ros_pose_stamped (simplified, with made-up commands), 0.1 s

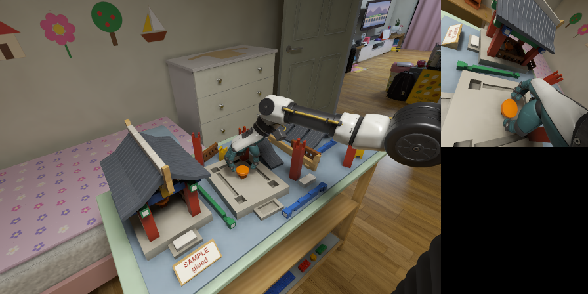R 584 -231 87, 3 1 -100, 82 58 3, 51, tips 15 14 124, 24 79 125, 7 80 125, -10 40 63, -22 39 57. Base. Camera 292 262 545, 51 -66 -55, -82 -57 -7
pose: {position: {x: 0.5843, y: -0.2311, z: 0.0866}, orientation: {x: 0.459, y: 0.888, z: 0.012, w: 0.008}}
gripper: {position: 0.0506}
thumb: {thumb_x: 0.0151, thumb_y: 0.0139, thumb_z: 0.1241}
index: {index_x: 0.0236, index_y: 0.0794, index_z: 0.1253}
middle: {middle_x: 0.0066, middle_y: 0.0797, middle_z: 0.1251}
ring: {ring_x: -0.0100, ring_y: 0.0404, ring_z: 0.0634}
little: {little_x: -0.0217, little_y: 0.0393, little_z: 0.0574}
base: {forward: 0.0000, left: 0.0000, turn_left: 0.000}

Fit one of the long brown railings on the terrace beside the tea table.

pose: {position: {x: 0.5737, y: -0.2517, z: 0.0997}, orientation: {x: 0.439, y: 0.898, z: 0.006, w: 0.014}}
gripper: {position: 0.0279}
thumb: {thumb_x: 0.0151, thumb_y: 0.0259, thumb_z: 0.1241}
index: {index_x: 0.0236, index_y: 0.0674, index_z: 0.1252}
middle: {middle_x: 0.0066, middle_y: 0.0677, middle_z: 0.1251}
ring: {ring_x: -0.0101, ring_y: 0.0405, ring_z: 0.0661}
little: {little_x: -0.0214, little_y: 0.0394, little_z: 0.0592}
base: {forward: 0.0000, left: -0.0001, turn_left: 0.001}
